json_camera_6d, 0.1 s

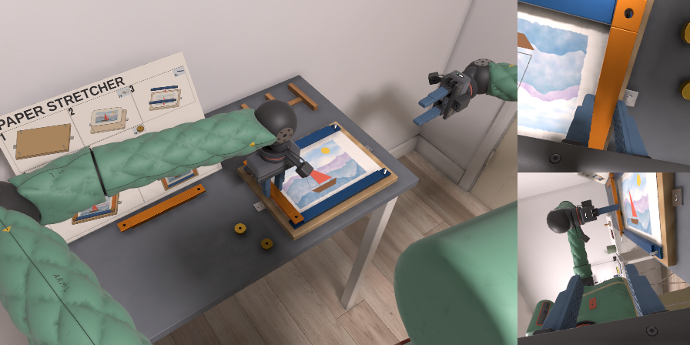R 394 -146 1049, -83 47 -29, 7 61 79, 50. L 32 36 1010, 0 65 76, -84 42 -36, 23. Base. Camera 1640, 1 -65 -76
{"right": {"position": [0.394, -0.146, 1.049], "rotation": [-0.551, -0.637, 0.540, 0.069, 0.610, 0.790], "gripper": 0.050}, "left": {"position": [0.032, 0.036, 1.010], "rotation": [0.549, 0.637, -0.541, -0.836, 0.417, -0.357], "gripper": 0.023}, "base": [0.000, 0.000, 0.000]}

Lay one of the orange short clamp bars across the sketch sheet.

{"right": {"position": [0.394, -0.146, 1.049], "rotation": [-0.551, -0.637, 0.540, 0.068, 0.610, 0.789], "gripper": 0.050}, "left": {"position": [0.032, 0.038, 1.011], "rotation": [0.549, 0.638, -0.541, -0.836, 0.417, -0.357], "gripper": 0.000}, "base": [0.000, 0.000, 0.000]}
